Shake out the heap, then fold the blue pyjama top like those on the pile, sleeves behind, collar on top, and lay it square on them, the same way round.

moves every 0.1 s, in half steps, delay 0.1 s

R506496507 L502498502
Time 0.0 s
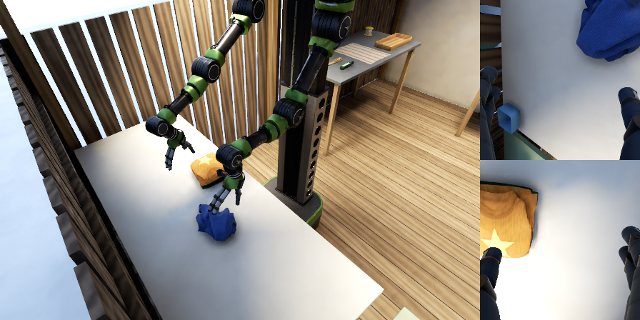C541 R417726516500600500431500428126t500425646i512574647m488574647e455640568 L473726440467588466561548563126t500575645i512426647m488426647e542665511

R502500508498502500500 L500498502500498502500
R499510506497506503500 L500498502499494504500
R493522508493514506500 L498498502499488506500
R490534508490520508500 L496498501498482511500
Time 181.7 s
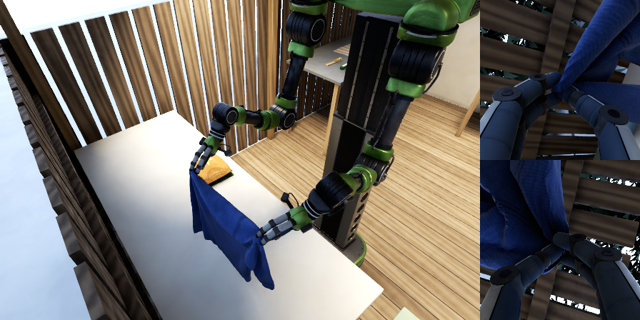C541 R451676441455521413513406470000t500495645i512502647m488506647e537685534 L506676369410521461511595528000t500505646i512494647m488496647e606684442

R461526472506500499500 L464526473501500496500
R476532485506500499500 L476530485503500493500
R490542494507500496500 L491542496503500493500
R500552502509500496500 L500552502504500491500
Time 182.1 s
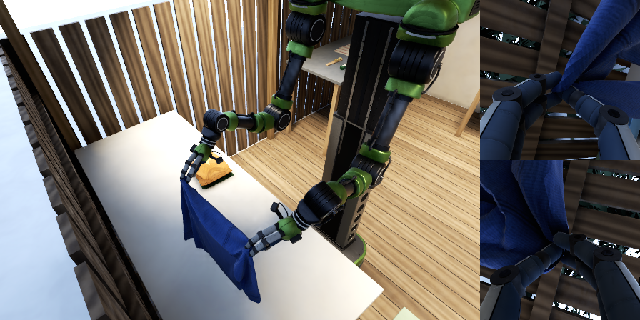C541 R442680435456524414512406467000t500495645i512502647m488506647e532682529 L498680362411524462513595529000t500505646i512494647m488496647e601682438

R507562505509500496500 L507562505504500491500
R510566508509502496500 L510566506504500491500
R512566510509502496500 L510566508504500491500
R513564512509502494500 L513564512504500491500
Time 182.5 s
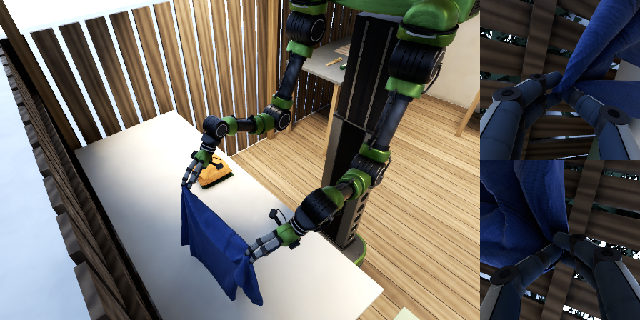C541 R443689435456529415510408463000t500495645i512502647m488506647e532682530 L498689363412529462518594531000t500505646i512494647m488496647e601682438

R517560515509502494500 L517560515504500491500
R522560518509502496500 L522558518504500489500
R527558521509502496500 L527558521504500489500
R529556520509500496500 L529556522504500489500
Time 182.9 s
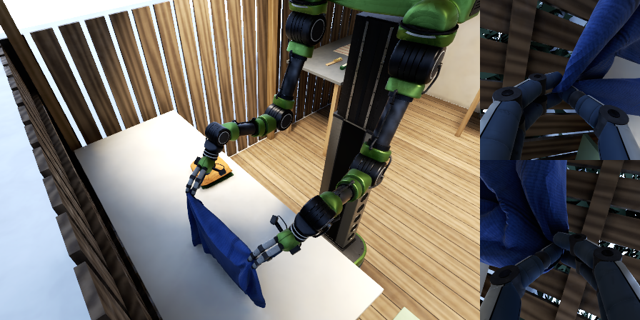C541 R445699437456535417507409459000t500495645i512502647m488506647e535683531 L500699364414534463522592533000t500505646i512494647m488496647e603683440

R529554522509502494500 L530554524504500491500
R529554522509502494500 L530554524504500491500
R530552524509502494500 L530552524504500491500
R530552524509502494500 L530550524504500489500
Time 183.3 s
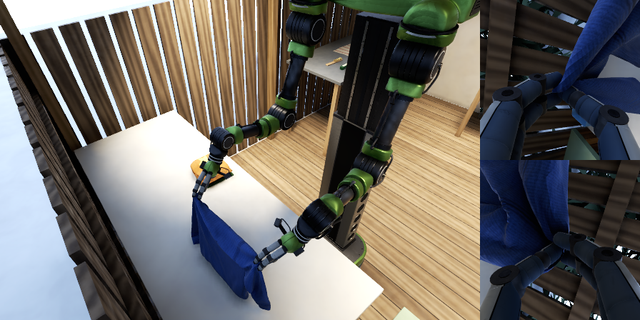C541 R449708440456540419504411454000t500495645i512502647m488506647e538685534 L505708368416540464527590535000t500505645i512494647m488496647e606685443

R532550526509504494500 L532550526504500489500
R534548525509504492500 L532548526502498489500
R535548527509504492500 L535548527504498489500
R535546527509504492500 L535548527504498489500
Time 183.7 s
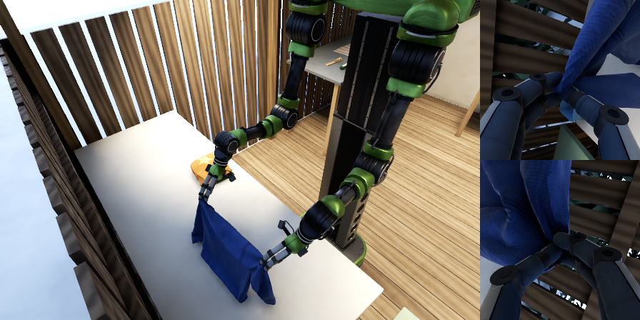C541 R454717444457545422500413450000t500495645i512502647m488506647e542686536 L509717371418545464532587537000t500505645i512494647m488496647e609686446

R537546529509504492500 L536546527504500489500
R537546529509504492500 L537548529504500489500
R539546528509504492500 L537546529504500491500
R539546530509504492500 L537546531504500491500
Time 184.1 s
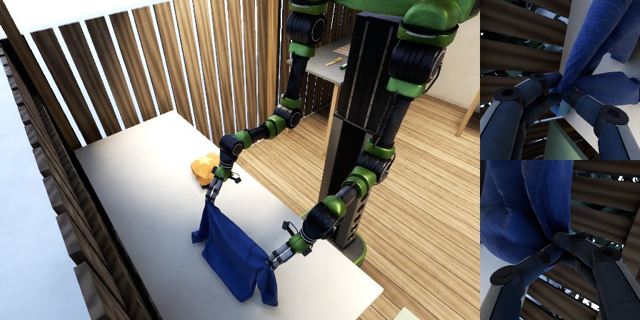C541 R459724448457550425495416446000t500495645i512502647m488506647e545687539 L515724375421550465537585538000t500505645i512494647m488496647e612687450

R539544530509504492500 L539544530502500491500
R540544532509504492500 L540542532502500489500
R540544532509504492500 L542542532504500489500
R542544532509504492500 L540542532504500489500
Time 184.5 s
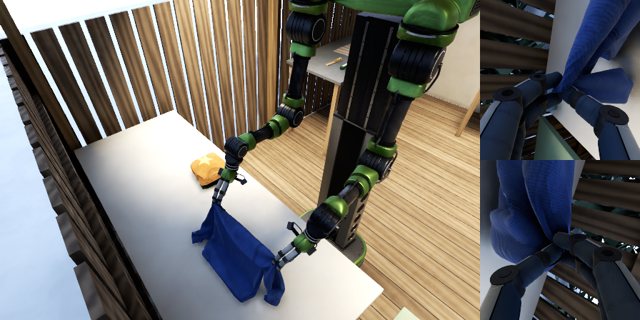C541 R465732452458555428491419443000t500495645i512502647m488506647e549688542 L520732380424555466541582540000t500505645i512494647m488496647e616688454

R542544532509504492500 L540542532504498489500
R542542532507504492500 L540542532504498489500
R542542532509504492500 L542542534504498489500
R542540532509504492500 L542542532504500489500
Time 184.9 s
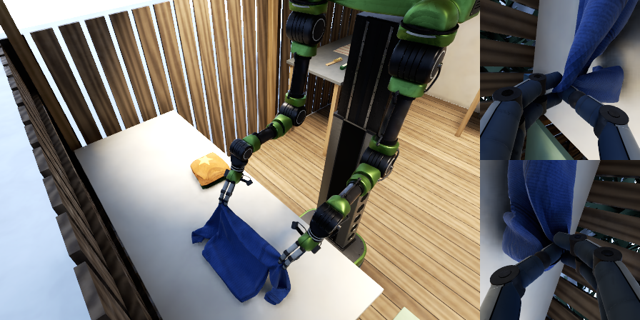C541 R471739457459560432486422439000t500495645i512502647m488506647e553689546 L526739384427560467546578542000t500505645i512494647m488496647e619689458

R542540532509504492500 L542542534504500489500
R542540532509504492500 L542540532504500489500
R542540532509506492500 L542540534504500489500
R542540532509506492500 L542540532504500489500
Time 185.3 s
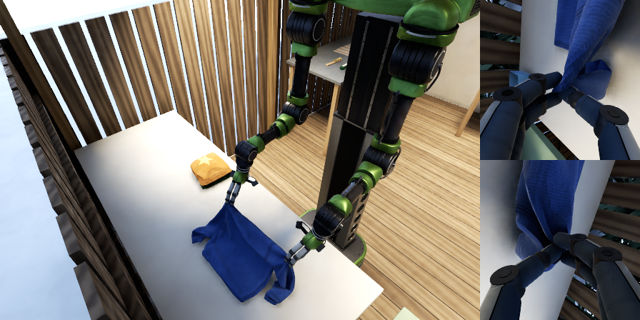C541 R477745462460565435481425437000t500495645i512502647m488506647e556690549 L533745389431565468550575544000t500505645i512494647m488496647e623690461

R542540532509508492500 L542538532504500489500
R542540534508510490500 L542540534503500487500
R544540533508510490500 L542538534503502487500
R544538533508510490500 L542538534503502487500
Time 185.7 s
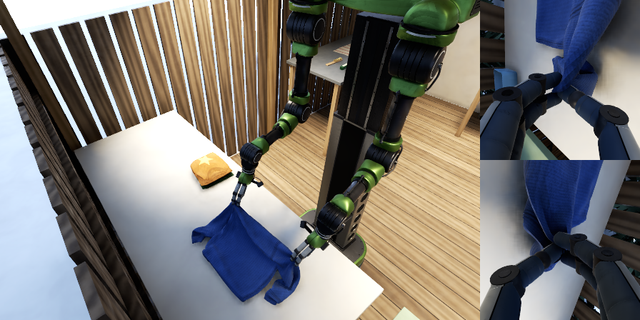C541 R484752467460569440475429434000t500495645i512502647m488506647e559690552 L539752394435570469554571545000t500505645i512494647m488496647e626690464

R544538533510510490500 L542538534503502487500
R544538533510510490500 L542538534503502487500
R544536533508512488500 L544536535503500487500
R544536533508510488500 L544536535503500487500
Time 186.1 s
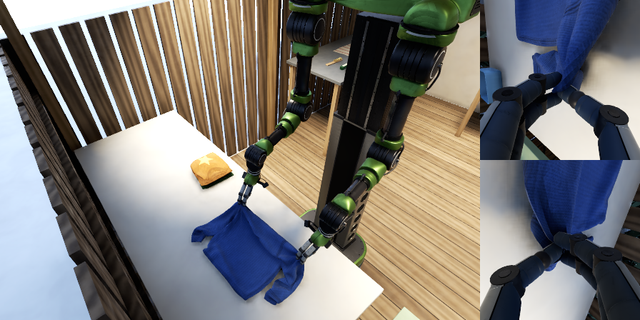C541 R490758472461574446468434432000t500495645i512502648m488506647e562690555 L546758399440574471560566546000t500505645i512494647m488496647e629690467

R546534535508510488500 L544534535503500487500
R546532535508510490500 L544532535503502487500
R546530535508512488500 L547530537503502487500
R546530535508514488500 L547528537503502487500
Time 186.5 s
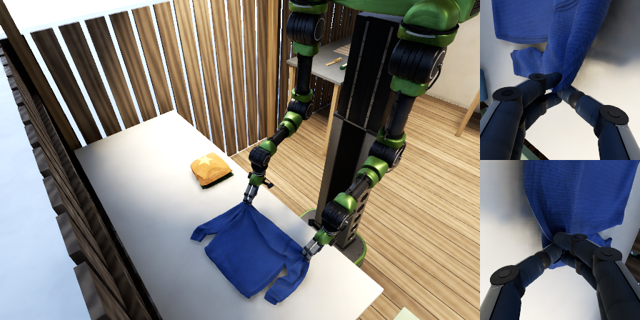C541 R497764477463579451460439432000t500495645i512502648m488506647e564690558 L553764405445579472564561547000t500505645i512494647m488496647e632689470

R546526535507516486500 L547528537503500487500
R549526537507518486500 L547526537503500487500
R547522537508518488500 L544522535503498487500
R544520533506516489500 L542520534504500489500
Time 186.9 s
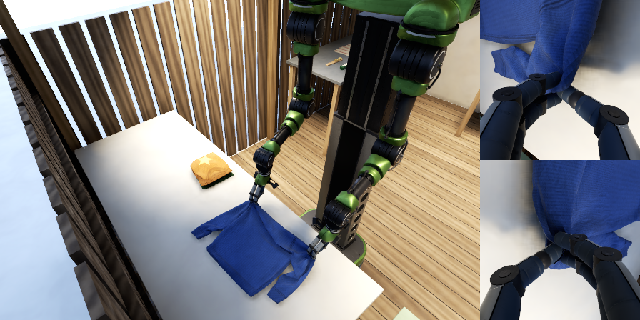C541 R503768482464583456452444433000t500495645i512502648m488506647e566689561 L559768409450582474568556547000t500505645i512494647m488496647e635689473

R536514527504512491500 L535514527502500491500
R529512522503510493500 L529512522503500493500
R517506515503506495500
L510502508
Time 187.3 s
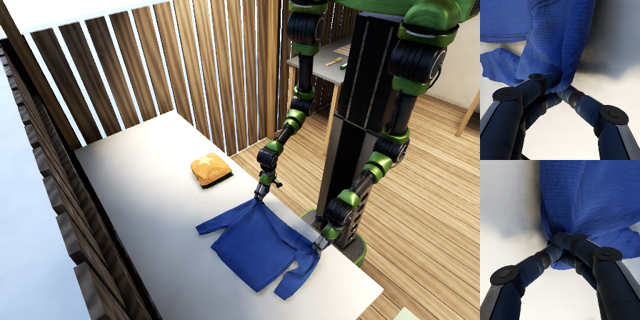C541 R510771487466586462444449435000t500495645i512502648m488506647e568689563 L565771414455586475571551548000t500505645i512494647m488496647e638688476

R503500503
hold
hold
hold
hold
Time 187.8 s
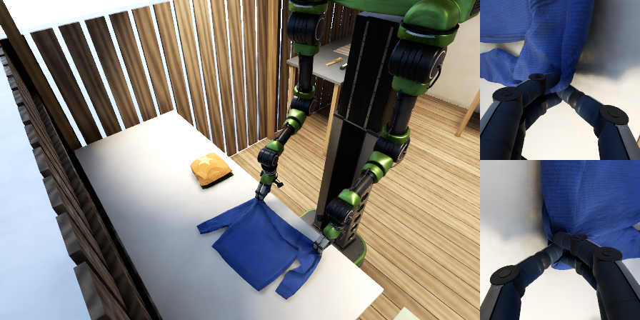C541 R511772488466587464442450436000t500495645i512502648m488506647e568689564 L567772415456587476571550549000t500505645i512494647m488496647e639688476

R500500500
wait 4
R502492502498500500500 L502494502
R502486502 L502486502
R504476501 L503476503498500500500
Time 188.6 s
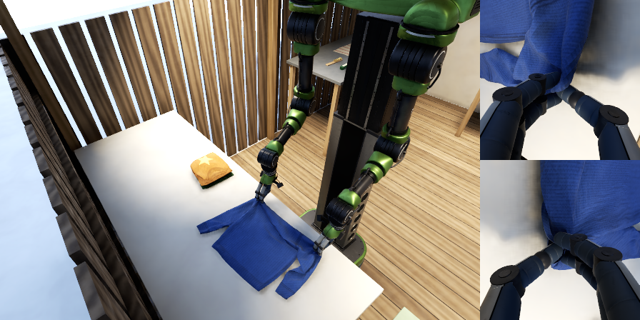C541 R511772488466587463442450436000t500495645i512502648m488506647e568689564 L567772415456587476571550549000t500505645i512494647m488496647e639688476

R504468501498500502500 L503468503498500502500
R504460501 L503460505
R505454503497500503500 L503454505498500502500
R505454503 L501454506498500502500
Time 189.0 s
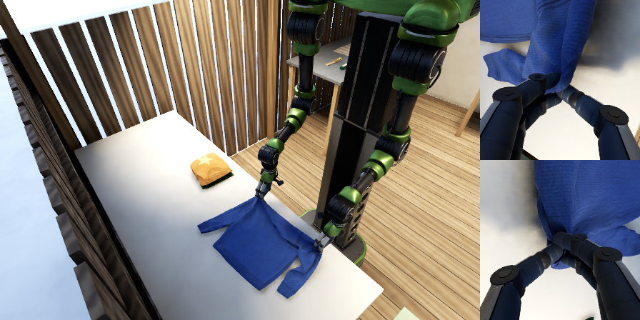C541 R511768488466586463442449436000t500495645i512502648m488506647e569689565 L567768416456586475571551549000t500505645i512494647m488496647e640688477

R504456501497500503500 L501456504497500503500
R504464501 L501464504
R504472501 L503472503498500502500
R502482502 L502482502
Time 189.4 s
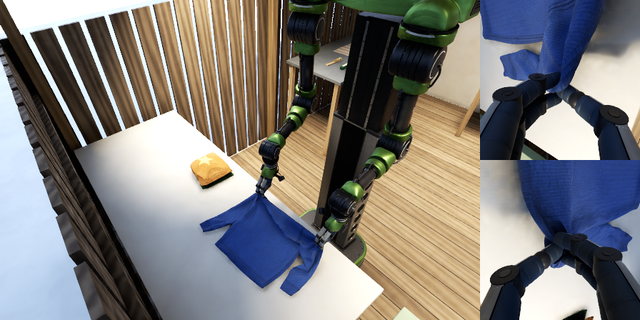C541 R512761488465585461443448437000t500495645i512502648m488506647e570688567 L567761416455585474570552548000t500505645i512494647m488496647e642687479

L502490502
hold
hold
hold
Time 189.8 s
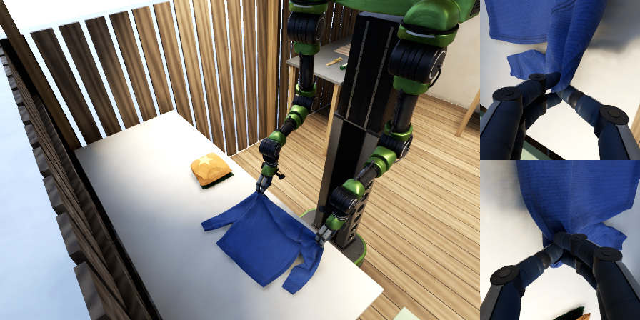C541 R512759488465585461443447437000t500495645i512502648m488506647e571688568 L567759416454585474570553548000t500505645i512494647m488496647e643687480

hold
hold
hold
L500500500
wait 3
R502504502 L500504500
R502510500 L500510500
R500518500 L500518500
R500526498 L498526500
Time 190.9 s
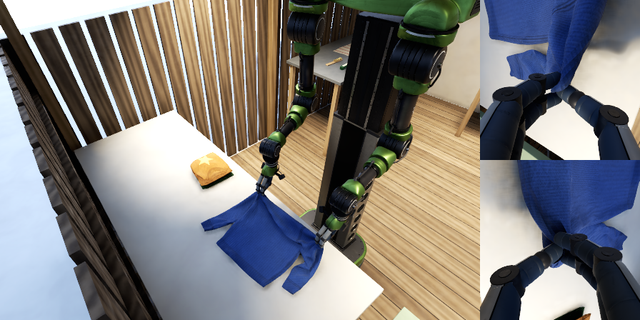C541 R512759488465585461443447437000t500495645i512502648m488506647e571688568 L567759416454585474570553548000t500505645i512494647m488496647e643687480

R497532497 L496532499
R495534495 L493534497
R492534493 L490534494
R490532490 L488532492
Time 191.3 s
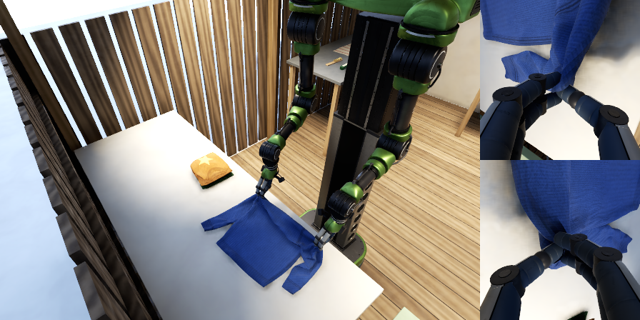C541 R512764487465585461443447437000t500495645i512502648m488506647e570688567 L566764416454585474570553548000t500505645i512494647m488496647e641688478

R485532487502502498500 L483530489502500498500
R480530484 L481530486
R478528482503500497500 L478528482503500495500
R475526481503500497500 L475526481
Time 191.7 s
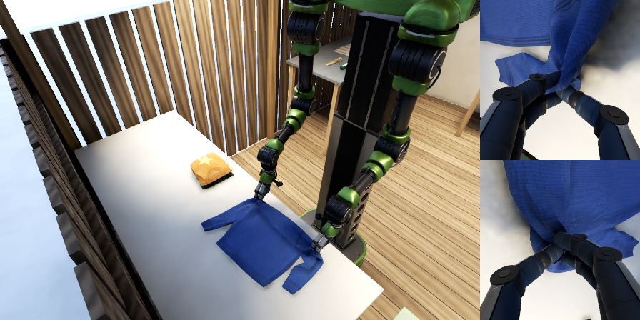C541 R509769485465585462442448437000t500495645i512502648m488506647e567689563 L564769414454585474570552548000t500505645i512494647m488496647e638688475

R475526481505500497500 L474526483503500495500
R475524481 L474524483503500495500
R477522480503500497500 L476524485503500495500
R480520484503500495500 L479520486503500495500
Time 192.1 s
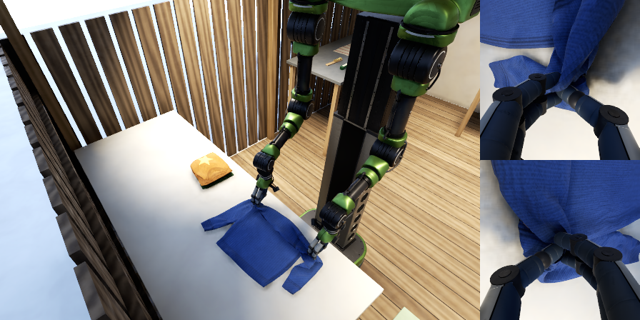C541 R505773482466587464441450436000t500495645i512502648m488506647e563690557 L560773411457587476572550549000t500505645i512494647m488496647e633689470

R484516485 L483516487
R488512490503500497500 L486512491501500496500
R492508493
hold
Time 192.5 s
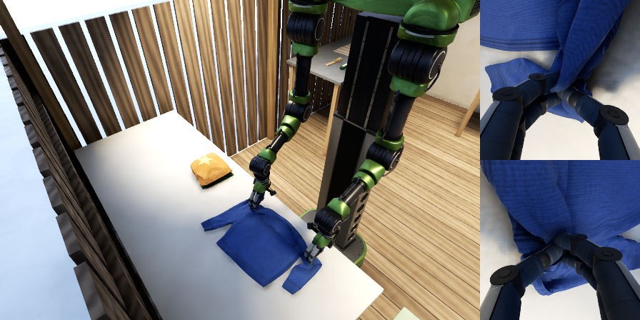C541 R503776480468588465441452435000t500495645i512502648m488506647e559690552 L557776409458588477573548550000t500505645i512494647m488496647e628690466

hold
hold
hold
hold
hold
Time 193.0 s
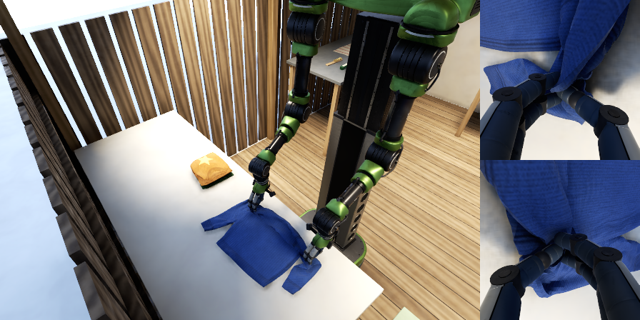C541 R502777479468588466440453435000t500495645i512502648m488506647e559690551 L556777409459588477573547550000t500505645i512494647m488496647e627690466

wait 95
R505496505 L507496505
R511490512 L514492509
R521484520 L524484515
R528478527 L531478520
R536474533 L540474526
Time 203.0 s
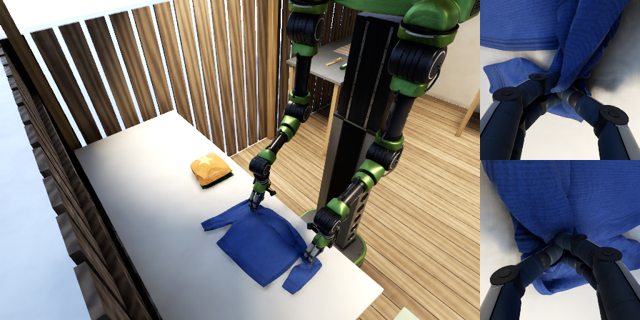C541 R503776480468588466440453435000t500495645i512502648m488506647e560690553 L557776410459588477573547550000t500505645i512494647m488496647e629690467

R541470536 L545470529
R543470538 L548470533
R545472539 L548472535
R545474539 L548474535
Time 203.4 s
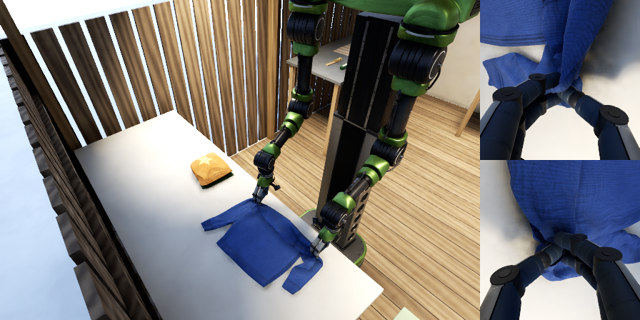C541 R509772485468588466440453435000t500495645i512502648m488506647e565689560 L564772414459588477573547550000t500505645i512494647m488496647e635689473

R548474541502500498500 L551474536
R550474542 L556474539502500498500
R555474545503500497500 L558476543
R557476547503500497500 L561476544503500495500
